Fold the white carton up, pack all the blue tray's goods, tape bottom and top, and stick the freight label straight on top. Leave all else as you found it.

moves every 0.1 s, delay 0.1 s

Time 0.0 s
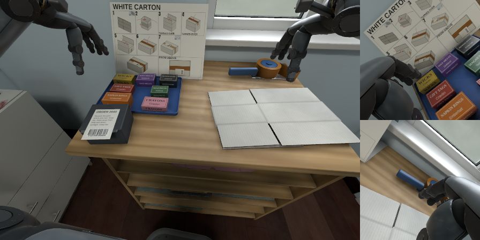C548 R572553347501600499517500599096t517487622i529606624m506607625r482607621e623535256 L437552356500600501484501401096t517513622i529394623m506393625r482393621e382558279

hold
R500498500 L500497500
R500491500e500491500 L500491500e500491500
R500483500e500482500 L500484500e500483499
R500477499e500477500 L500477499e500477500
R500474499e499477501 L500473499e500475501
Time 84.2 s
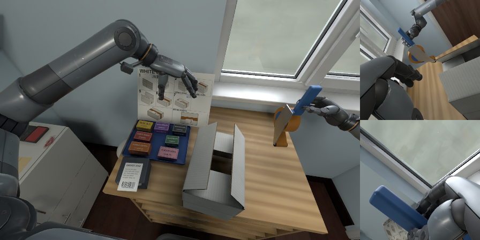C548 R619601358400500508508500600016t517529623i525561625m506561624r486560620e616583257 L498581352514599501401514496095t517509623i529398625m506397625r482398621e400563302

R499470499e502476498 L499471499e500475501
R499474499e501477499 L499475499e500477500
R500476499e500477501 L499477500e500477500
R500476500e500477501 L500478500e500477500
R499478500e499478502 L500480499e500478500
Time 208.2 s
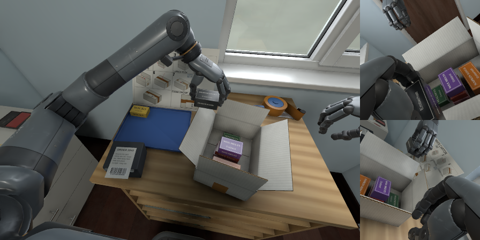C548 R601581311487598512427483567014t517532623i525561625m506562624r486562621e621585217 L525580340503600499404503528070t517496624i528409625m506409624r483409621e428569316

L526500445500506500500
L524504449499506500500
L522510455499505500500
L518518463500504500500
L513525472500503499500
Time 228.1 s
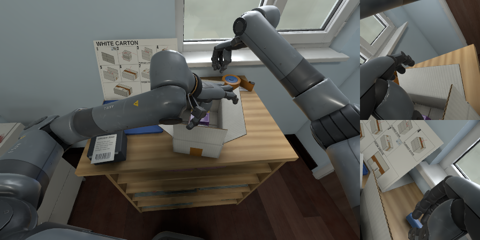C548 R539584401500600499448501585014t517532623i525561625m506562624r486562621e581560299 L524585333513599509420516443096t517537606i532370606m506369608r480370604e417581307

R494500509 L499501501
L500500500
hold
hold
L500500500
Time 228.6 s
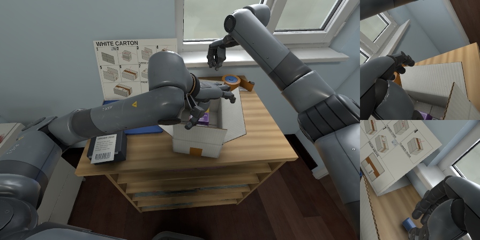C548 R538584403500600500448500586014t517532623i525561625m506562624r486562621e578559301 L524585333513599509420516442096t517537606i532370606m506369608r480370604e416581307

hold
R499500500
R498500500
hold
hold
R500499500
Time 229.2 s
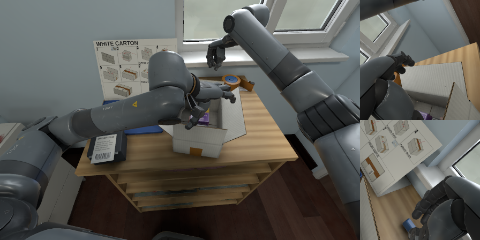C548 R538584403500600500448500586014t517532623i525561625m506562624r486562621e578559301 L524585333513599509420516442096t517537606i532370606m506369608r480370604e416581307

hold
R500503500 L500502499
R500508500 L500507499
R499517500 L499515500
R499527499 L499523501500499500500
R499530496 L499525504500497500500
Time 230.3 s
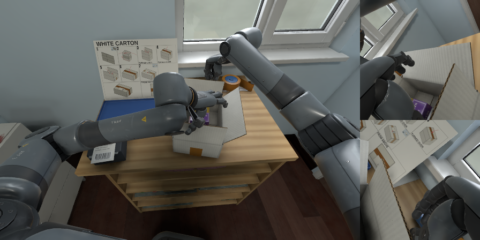C548 R536598396500600501448499586013t517532623i525561625m506562624r486562621e585570295 L522596342512599512430517431096t518537606i532370606m506369608r480370604e416586304

R497503478 L494502529503482499500
R496506478 L492505528503482499500
R497509478 L492508525502482499500t498500500
R497512479499500500500t501497501e513508489 L491512522501482499500t497500500
R496516480t501495502 L490517519500483500500
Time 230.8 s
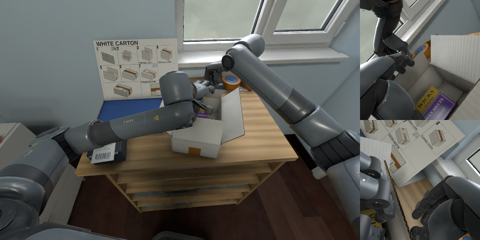C548 R534601384500600501448499586009t516536622i525561625m506562624r486562621e593576289 L518600358509598519461521411096t518537606i532370606m506369608r480370604e421589305

R497521482t501493502 L490522515497484502500
R497524485t502492503 L492527510493486503500t497500499
R498523488t502491502 L493531506489489503500e509504501
R499519492t501491502 L494529503489493503500
R500514496t501492501 L496523500491496502500
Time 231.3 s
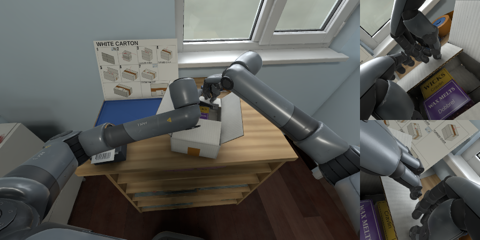C548 R533611377499600500448500586013t517533624i525561625m506562624r486562621e596583284 L514611363502600507482508402096t516537606i532370606m506369608r480369604e426592305

R500508499 L498517498494498501500
R500504500 L499511498497499501500
R501498500t500493500i501506500m500505500r500505500 L500508498
R501490501t499489500i501511500m500511500r499511500 L499509499t501500500
R502477501t499488499i501516500m500515500r499514500 L499510499
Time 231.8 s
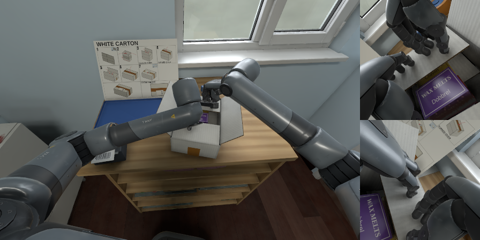C548 R533612376500600500448500586024t518524624i525564625m506564624r486565621e596583284 L513616363500600500485500401096t515537606i532370606m506368606r480369604e427593305

R504464500t499487499i502517500m500516500r499512501 Lt502500500
R509459498501497501500t500490499i501514500m500514500r499513500 Lm500502502
R515462496502494502500i501508500r499510500 Lt502501500
R524474493503489504500t500497500
R533487489505484507500
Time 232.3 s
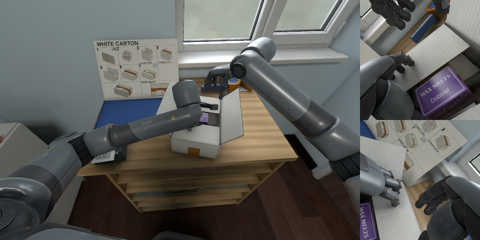C548 R540593374496600503441495580061t517508623i527585625m506585624r484585621e602576283 L513617363500600500485500401096t516537606i532370606m506368606r480369604e427593305

R540498486507481510500 Lt502501499m500502502
R544503485507479511500 Lm500503503
R545505485508477511500
R545506486508477510500 L500505499499500500500
R544507487507478510500
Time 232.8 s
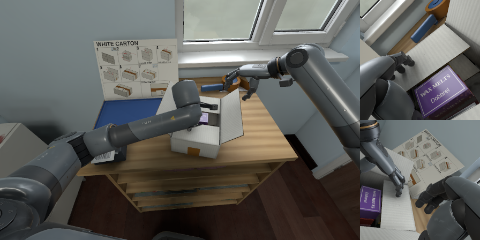C548 R560593367477597511419474553061t517508624i527585625m506586624r484586621e611581269 L513617363500600501485501401096t517537606i532370606m506368607r480369604e427593305

R542506487506479510500 Lm500503502
R534506489505482508500
R523504493504488505500
R512503497502493503500 Lm500503502
R504502499
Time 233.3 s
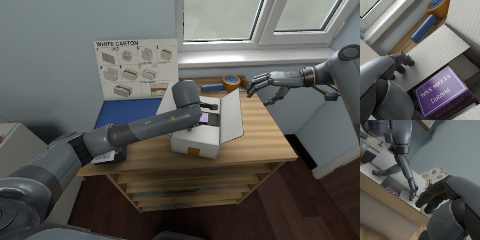C548 R577595361459591511412458522061t517508624i527585625m506586624r484586621e611582269 L513617363500600501485501401096t517537606i532370606m506368607r480369604e427593305

Lm500504502
hold
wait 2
R501500501 Lt502500500
R501501501
hold
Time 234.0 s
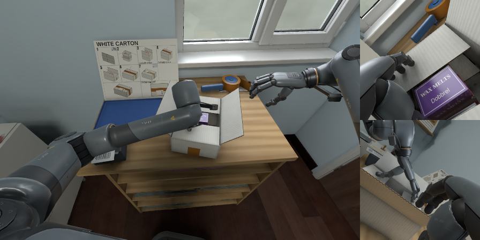C548 R578595361459591510412458522061t517508624i527585625m506586624r484586621e611581269 L513617363500600501485501401096t517537606i532370606m506368607r480369604e427593305

hold
Lm500504502
hold
R500502501
R499509499500501500500
R496516498500502500500
R490519498500502500500
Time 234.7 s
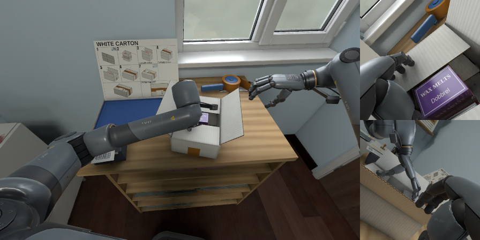C548 R577599360459591511412458523061t517508624i527585625m506586624r484586621e611583268 L513617363500600501485501401096t517537606i532370606m506369607r480369604e427593305

R483517499500502500500
R475507502 Lm500505503
R470497505e497501504
R467492507 Lt501500500
R466494507499500500500
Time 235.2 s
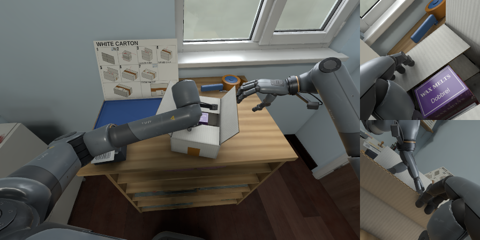C548 R562600362459590512413457524061t517508624i527585625m506586624r484586621e609586268 L513617363500600501485501401096t517537606i532370606m506369607r480369604e427593305

R466499507
R465504507 L500505499
R467511507 Lm500504502
R470517506
R475522505
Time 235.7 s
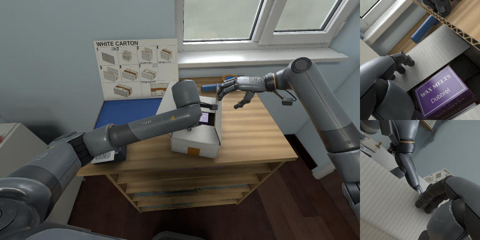C548 R546603365459591511413457525061t517508624i527584625m506586624r484586621e604589272 L513617363500600501485501401096t517537606i532370606m506369607r480369604e427593305

R481527504 L499504498t501497502i500503503m500504504r500503503
R488529503i500501500 L499496499t500493506i499508507m500508507r501509507
R495527501 L498485500t500488510i499512510m500512510r501513510
R499522501 L496469501499501500500t500488509i499512509m500513509r501513509
R501516501m500498500 L493457502500503499500t500489506i499513508m500513509r501512508
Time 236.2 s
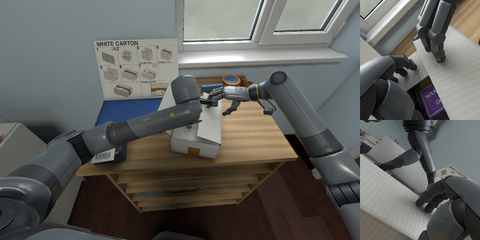C548 R540615366458590511413457524063t517508624i527587625m506588624r484586621e600594272 L512610363500600500485500401096t517527615i530381616m506380617r481382614e427591306

Rm500497500 L487458504502508498500t500491505i499513508m500512508r501511507e486484505
R502505500i500499500m500496500 L481470506503514496500t500494503i499511506m500512506r501511505
Ri500498500m500495501 L474484508503521494500t500496502i499505503m500506503r500505502
Rm500494501 L470495509504525493500t500497501i499506502m500506501r500504501
L469499509505526493500t500495502m500504500r500503500
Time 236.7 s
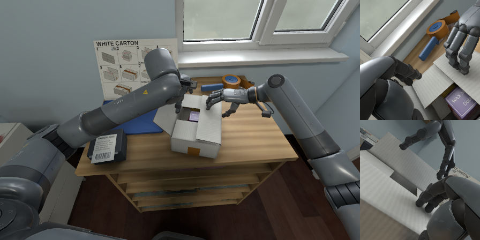C548 R540616366458590512413457524063t517508624i527586625m506588625r484586621e599594272 L501596366508600504456508411096t517517620i529395624m506394624r482394621e412586302

Rm500494500 L469500509505527493500m500504500
Rm500494500 L469500510505527493500t499496502
Rm500493499 L469501511505526492500t499497501
L468501511505526492500
Rm500492499 L468501511505527493500t499496501
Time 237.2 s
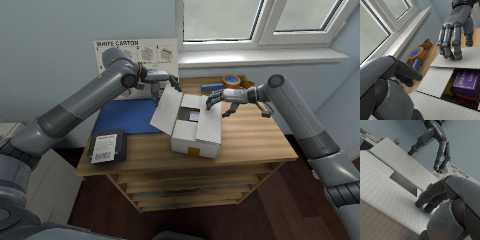C548 R540616366458590512413457524062t517508624i527585625m506587625r484586621e600594272 L484596371524597506420523444096t517511622i529398625m506397624r482397621e398584291

L469500512505527493500t500498501
Ri500501500 L470500511505527493500
L470500511504527493500
Rm500492499 L471501511504526493500
L476507509504523494500
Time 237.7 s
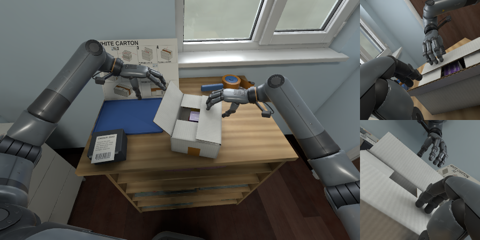C548 R540616366458590512413457524062t517508624i527586625m506586624r484586621e600594272 L468595377539592500408538492095t517509623i529398625m506397624r482397621e402583296

L485515506503518496500
L499520502501510498500
Rm500493500 L513520498500504500500
L524509495
Rm500493500 L532497494
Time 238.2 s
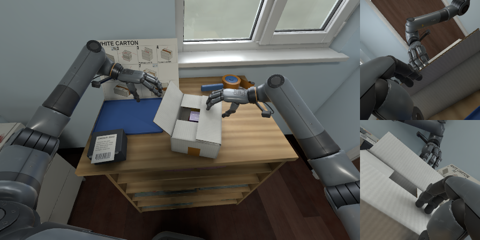C548 R540616366459590512413457524061t517508624i527586625m506585624r484586621e600594272 L469603377542591496410542509095t517509623i529398625m506397624r482397621e409585300

L535492493
L537493493
L537498493
L536504493
L535510494
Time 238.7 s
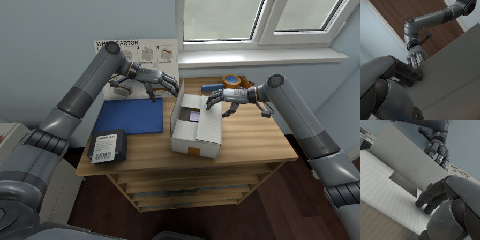C548 R540616366459590512413457524061t517508624i527586625m506585625r484586621e600594272 L488600373542591496410542509094t517509623i528399625m506397624r482397621e414587302

Rm500494500 L531516494
L525524495i500498499
L518529497i500497499
Rm500495499 L511530498e504507497
L505527499i500500501
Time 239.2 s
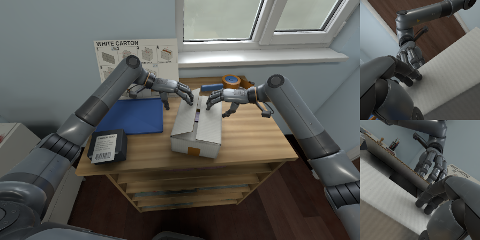C548 R540616366459590512413457524061t517508624i527586625m506585625r484586621e600594272 L500612371543590496410543509096t517509623i529397624m506395624r482397621e418592301

L500521500m500503501
L499515500
Rm500496500 Lm500506501
R502503501 L498505501i500503501m500506501
R501503501 Lm500506501
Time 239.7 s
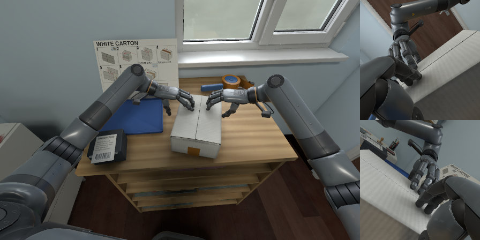C548 R540616366459590512413457524061t517508624i527586625m506585624r484586621e599594272 L500617371543590496410543509096t517509623i529397624m506395624r482397621e419594301

Lm500506501
Lm500507501
Li500503501
Rm500497500 Lm500507501
Lm500507501
Li500504501m500508501
hold
Rm500498500
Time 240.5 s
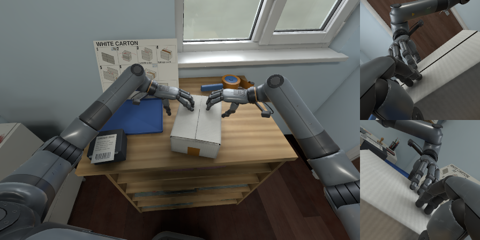C548 R540616366459590512413457524061t517508624i527586625m506584624r484586621e599594272 L500617371543590496410543509095t517509623i529398625m506397625r482397621e418594301

hold
Lm500507501
hold
R503502500t500503500i500497500m500496500r500497500 L497503501
R506495500t500505500i500495500m500495500r500495500 L494496502m500507501
R511486499t500505500m500495500 L489487503
R519472497499501499500t500504500i500498500m500498500r500497500 L482472503
R524461495499503499500t500513499i500494500m500496500e519483495 L477461502500499502500i500499500m500505500
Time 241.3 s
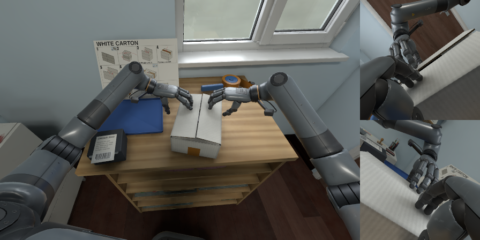C548 R544610365459591511413458525052t517513624i527581625m506581624r484581621e602592271 L496610371542590496410543509091t517509623i528401625m506402625r482397621e416591301

R523457493498509497500t501520497i499489499m500494499e522482490 L483457494500499504500i500498500m500501500
R520461491497515496500t500498500i500499500m500499500e522485485 L491460485500499506500i500498499m500495499
R517467490495520495500i500504500 L499464478500498508500m500494499
R515472491494524493500 L504468473500497510500
R513473492494525493500 L506470472500497510500
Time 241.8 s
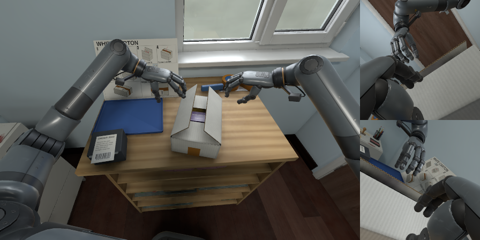C548 R555591362470594515420466549046t517516623i526578625m506579624r484581621e614582264 L492591365533594497406533506092t517509623i528402626m506399625r482397621e408583300

R512474492495525494500 L506471472500498509500m500499500
R512475493495525494500 L506472473500498509500
R511477494495523494500 L505474475500498509500
R508483495496517495500 L504481481500498507500
R505489497498510497500 L503488488500499504500
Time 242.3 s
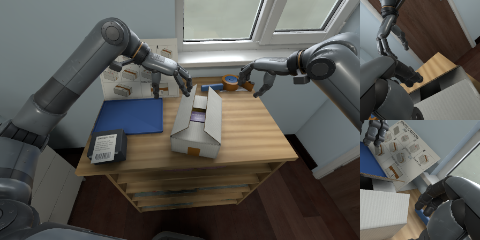C548 R562578358489598516447480582050t517514623i527580625m506580624r484581621e620573260 L494577350516599500401516502092t517509623i528402626m506398624r482397621e404575302

R503495499499505499500 L501495495
hold
hold
L500500500
hold
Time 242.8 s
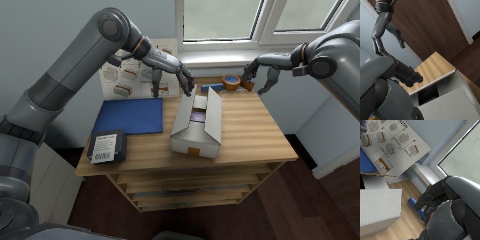C548 R563576358491598515452482586050t517514623i527580625m506580624r484581621e621572260 L495575348514599500401514501092t517509623i528402626m506398624r482397621e404574302

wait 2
R499500499
hold
L499499499
hold
L500500500
B504500505
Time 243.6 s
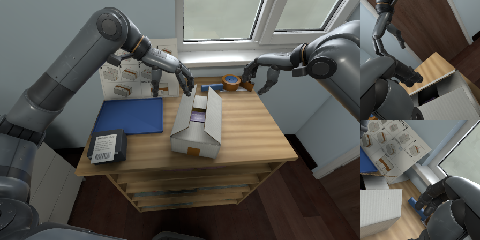C548 R563576357491598515452482586050t517514623i527580625m506580624r484581621e621572260 L494574348514599499401514501092t517509623i528402626m506398624r482397621e404574302

B515500519
R499501502 B530501536
R497503506 L497503505 B542501546
L497504507 B548501548
B546501548
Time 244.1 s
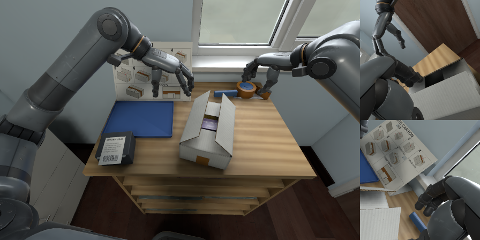C548 R563576358491598516452482586050t517514623i527580625m506580624r484581621e620572265 L494574348514599500401514501092t517509623i528402626m506398624r482397621e403574303

B537501541
B522500525
hold
R502497493 L502497493
hold
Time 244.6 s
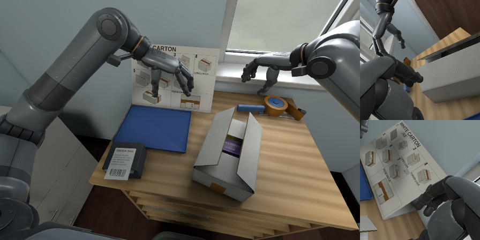C548 R563576357492599515452483586050t517514623i527580625m506580624r484581621e621572258 L494575348514599499401514501092t517509623i528402626m506398624r482397621e405574301

hold
L498502504
hold
hold
hold
